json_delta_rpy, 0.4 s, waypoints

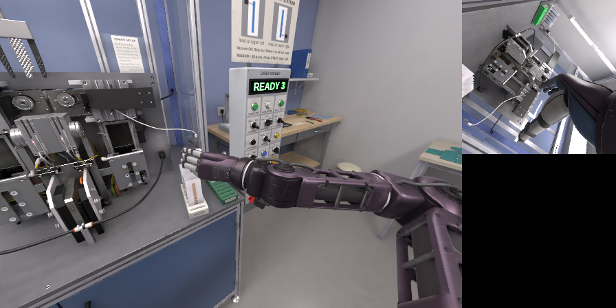R 505 -98 308, 100 0 0, 0 100 0, 81, tips 13 -10 103, 18 89 104, 3 90 105, -11 90 102, -24 88 86. Base. Head -20 26. Camera 137 -32 496, 85 -31 -43, -34 -94 0

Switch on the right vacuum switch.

{"arm": {"position": {"x": -0.2, "y": -1.2, "z": -0.2}, "rotation": {"roll": -0.1, "pitch": -0.2, "yaw": -0.2}, "thumb": {"thumb_x": -0.1, "thumb_y": 0.1, "thumb_z": 0.0}, "index": {"index_x": 0.0, "index_y": -0.1, "index_z": 0.0}, "middle": {"middle_x": 0.0, "middle_y": -0.1, "middle_z": 0.0}, "ring": {"ring_x": 0.0, "ring_y": -0.1, "ring_z": 0.0}, "little": {"little_x": 0.0, "little_y": -0.1, "little_z": 0.1}}, "base": {"forward": 12.8, "left": -103.9, "turn_left": 2.7}}
